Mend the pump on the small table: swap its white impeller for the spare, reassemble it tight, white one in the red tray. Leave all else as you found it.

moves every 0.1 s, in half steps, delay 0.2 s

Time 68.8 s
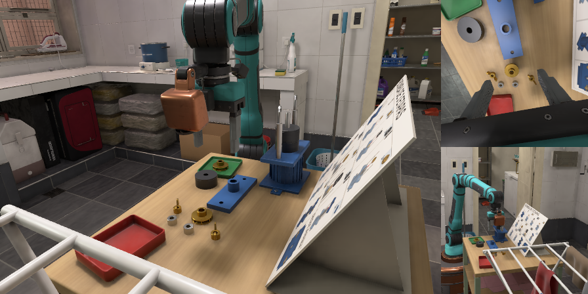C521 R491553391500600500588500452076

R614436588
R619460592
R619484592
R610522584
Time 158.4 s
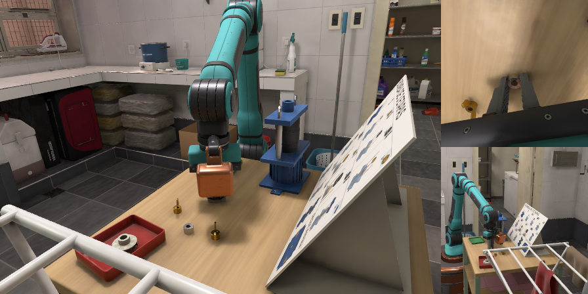C521 R488592400500600500600500502019

R502446502
R508410506
R516384512
R529368523
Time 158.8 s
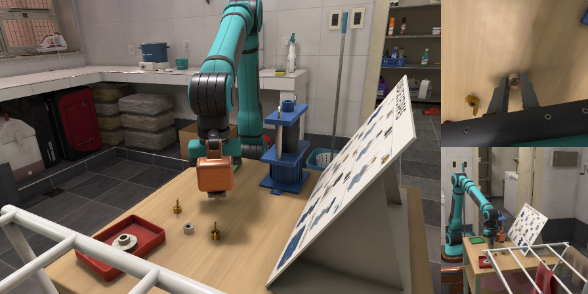C521 R488587400499600500600501502019

R543366531
R557370541
R569378550
R581390558500500498500
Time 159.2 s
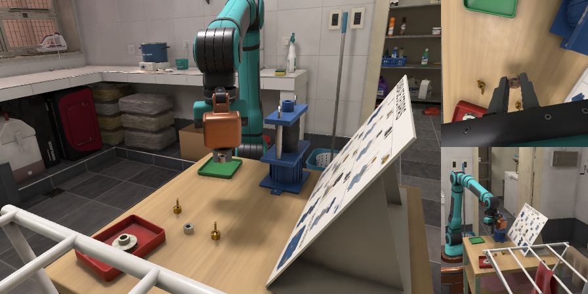C521 R493565404499600500600501502019

R588400564
R598414570
R604424575
R610436577
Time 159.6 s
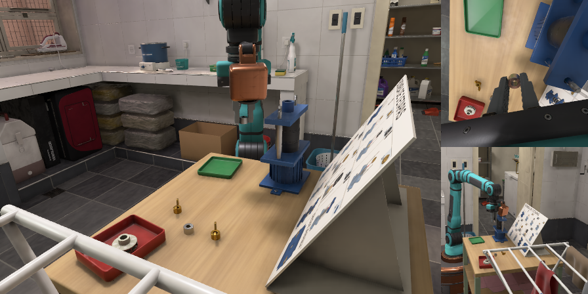C521 R505548412499600499600501502019

R612446579
R610462579
R602476575
R581498558
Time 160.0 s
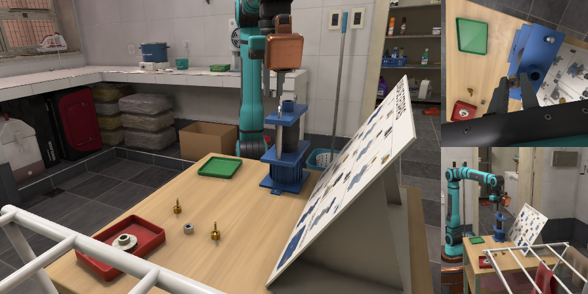C521 R525536426499600499600501503019

R555512539
R529514521
hold
hold
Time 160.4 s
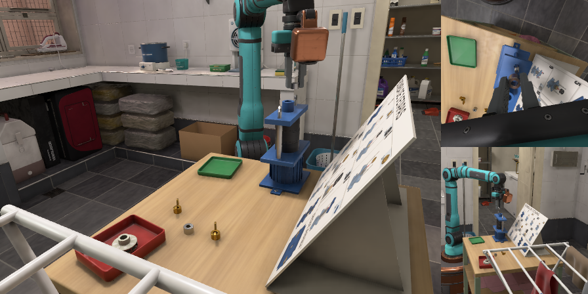C521 R539535435500600500600500503019

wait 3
R498500502
hold
hold
R498498504
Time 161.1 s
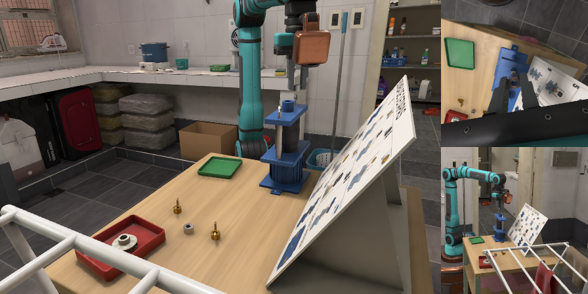C521 R539536436500600500600500502019

hold
hold
hold
R498506500
R498516500
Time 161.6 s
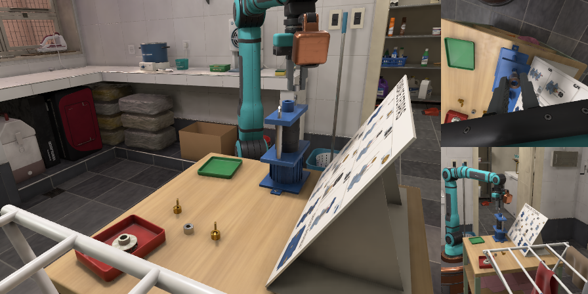C521 R539536436500600500600500502019

R498526500
R500530502
R500536502
R500538502
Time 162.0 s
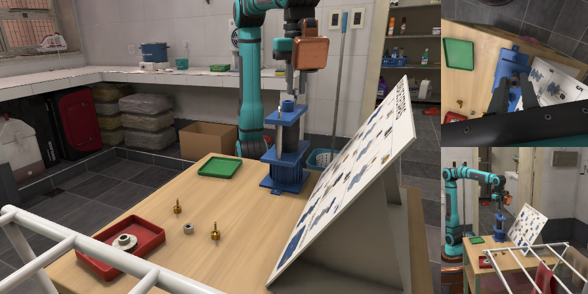C521 R539540436500600500600500502019

R500530502
hold
hold
hold
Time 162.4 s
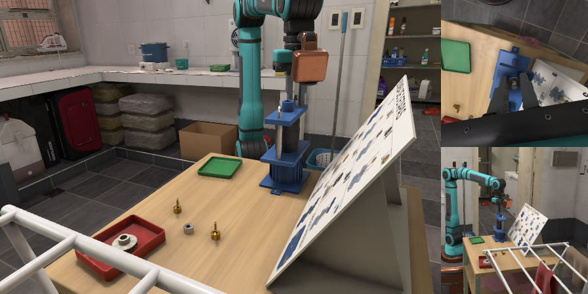C521 R539546436500600500600500502019

R500500502500500500517
hold
hold
hold
R498484502
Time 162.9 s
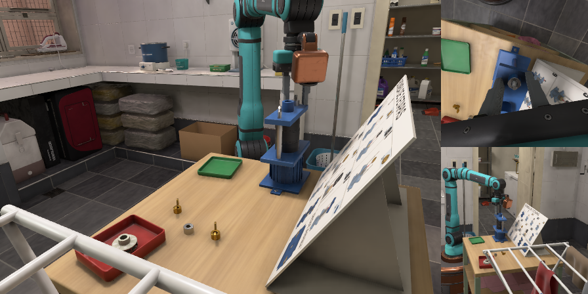C521 R539546436500600500600500502036

R498462502
R490432496
R480406484
R457408461
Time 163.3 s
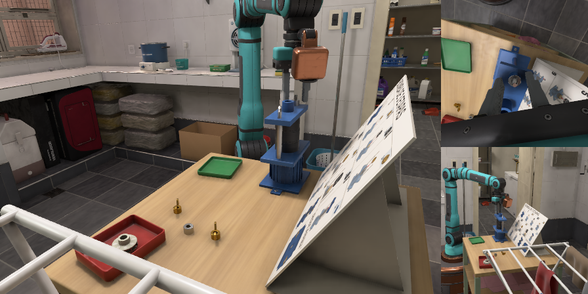C521 R539543436500600500600500502036

R434430436
R412470418
R400506407
R398536403
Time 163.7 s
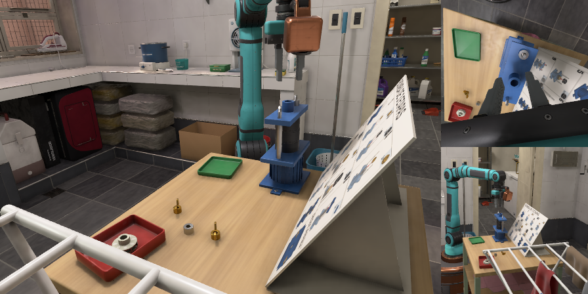C521 R531529428500600500600500502036

R398554405
R402566408500500502503
R404572412
R406578412
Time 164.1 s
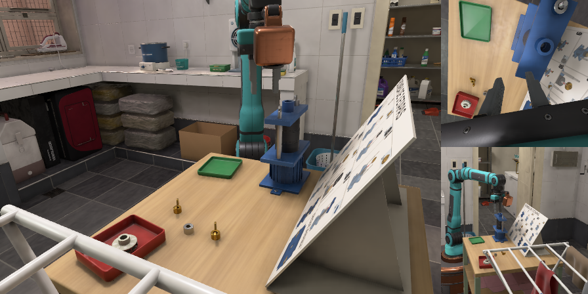C521 R517533414501600500600499502036

R408582414
R410588416
R414590418
R416594420
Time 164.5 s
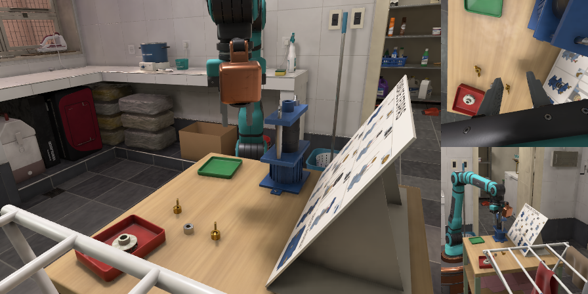C521 R499548397500600501600500502039

R416596422
R422598428
R428596432
R443584445
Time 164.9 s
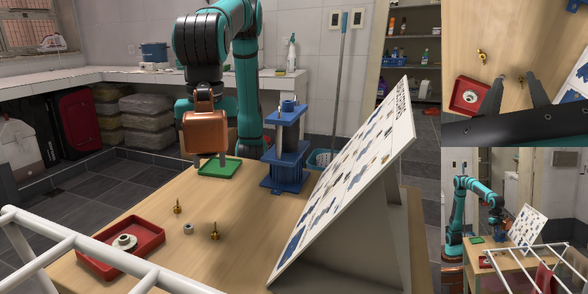C521 R484564383500600501600500502039

R459568463
R476546479
hold
hold
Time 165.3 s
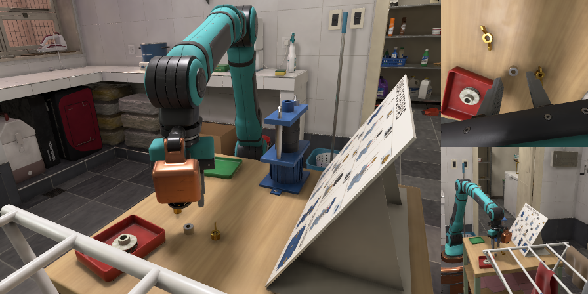C521 R474579373500600501600500502039

hold
hold
hold
R502522500
R502544500
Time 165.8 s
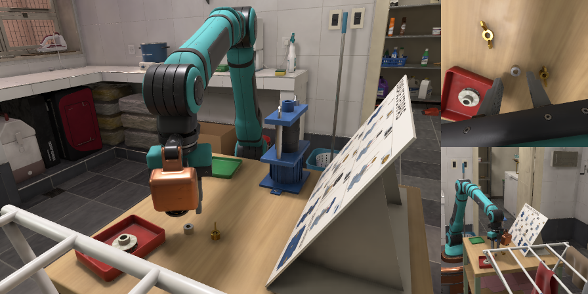C521 R473581373500600500600500502039

R502560500
R502554500
R502534502
R502516502498500500461
